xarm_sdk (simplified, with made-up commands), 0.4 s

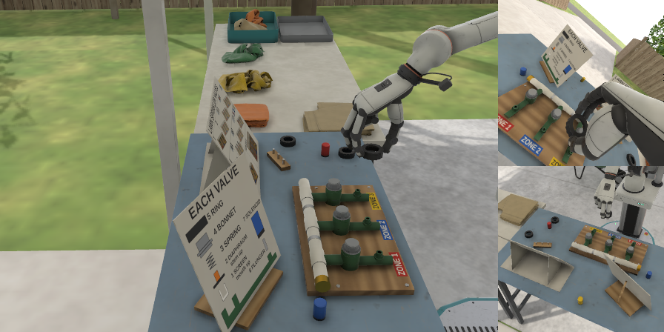R 590 -12 1099, 0 0 -100, 99 13 0, 51, tips 21 29 176, 34 101 178, 9 102 178, -14 61 80, -31 59 72. Base. Camera 887 1140 1723, 2 -86 -51, -100 -2 -1
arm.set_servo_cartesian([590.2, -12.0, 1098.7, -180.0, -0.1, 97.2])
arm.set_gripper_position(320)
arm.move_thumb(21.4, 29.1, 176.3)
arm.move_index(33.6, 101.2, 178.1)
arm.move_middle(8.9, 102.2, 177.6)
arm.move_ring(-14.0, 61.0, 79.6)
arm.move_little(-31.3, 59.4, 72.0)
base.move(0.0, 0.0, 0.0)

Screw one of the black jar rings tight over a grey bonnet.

arm.set_servo_cartesian([590.6, -11.7, 1065.5, -179.9, -0.1, 97.2])
arm.set_gripper_position(228)
arm.move_thumb(22.8, 43.0, 173.7)
arm.move_index(32.7, 93.9, 176.9)
arm.move_middle(8.8, 97.6, 176.3)
arm.move_ring(-14.4, 60.6, 79.3)
arm.move_little(-30.8, 59.4, 71.9)
base.move(-0.2, 0.0, 0.0)
